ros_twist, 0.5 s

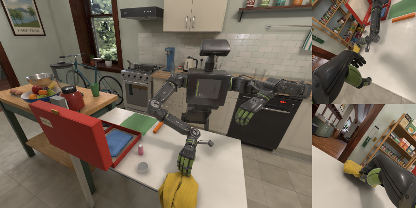R 607 -128 853, 63 -13 -77, 74 -21 64, 0, tips 12 37 125, 22 51 126, 3 51 127, -13 47 122, -28 49 109. L 378 156 1052, 0 0 -100, -46 89 0, 46, tips 15 -16 124, 21 -77 125, 4 -78 125, -13 -78 122, -28 -80 109. Base. Camera 1088 -211 1469, -88 -14 -45, -17 99 1

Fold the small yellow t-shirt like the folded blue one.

right_twist: {linear: {x: -0.033, y: 0.009, z: -0.003}, angular: {x: 0.01, y: 0.03, z: 0.00}}
right_gripper: {position: 0.000}
right_thumb: {thumb_x: 0.000, thumb_y: 0.000, thumb_z: 0.000}
right_index: {index_x: 0.000, index_y: 0.000, index_z: 0.000}
right_middle: {middle_x: 0.000, middle_y: 0.000, middle_z: 0.000}
right_ring: {ring_x: 0.000, ring_y: 0.000, ring_z: 0.000}
right_little: {little_x: 0.000, little_y: 0.000, little_z: 0.000}
left_twist: {linear: {x: 0.000, y: 0.000, z: 0.000}, angular: {x: 0.00, y: 0.00, z: 0.00}}
left_gripper: {position: 0.046}
left_thumb: {thumb_x: 0.000, thumb_y: 0.000, thumb_z: 0.000}
left_index: {index_x: 0.000, index_y: 0.000, index_z: 0.000}
left_middle: {middle_x: 0.000, middle_y: 0.000, middle_z: 0.000}
left_ring: {ring_x: 0.000, ring_y: 0.000, ring_z: 0.000}
left_little: {little_x: 0.000, little_y: 0.000, little_z: 0.000}
cmd_vel: {linear: {x: 0.000, y: 0.000}, angular: {z: 0.000}}
